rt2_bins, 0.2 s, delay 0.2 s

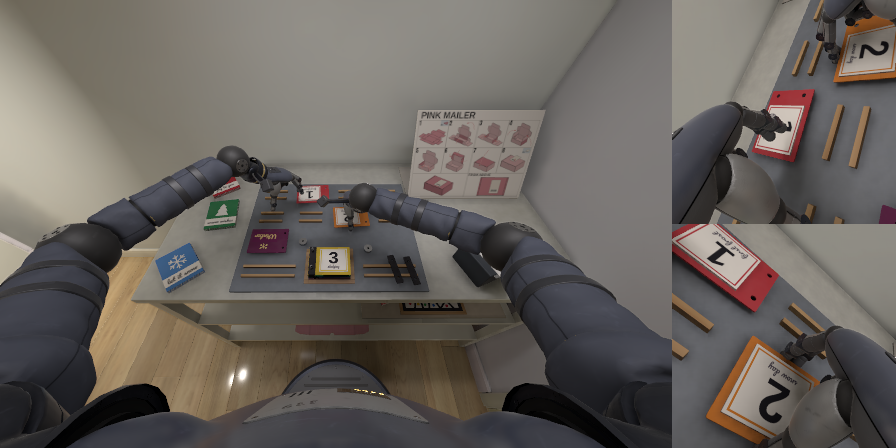R 622 -45 24, 1 1 -100, 100 7 1, 86, tips 15 -3 125, 23 98 126, 6 98 125, -10 40 61, -21 40 55. L 640 160 90, 1 -1 -100, -71 71 -1, 96, tips 15 9 124, 24 -103 125, 6 -102 125, -10 -40 66, -21 -39 59. Base. Head 0 52. Camera 125 0 616, 61 0 -79, 0 -100 0

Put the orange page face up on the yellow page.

0 126 129 139 128 128 139 66 128 128 128 128 128 128 128 128 128 128 129 127 128 128 127 128 128 128 128 128 128 1 128 128 128 128 128 128 128 128 128 128 128 128 128 128 128 128 128 128 128 128
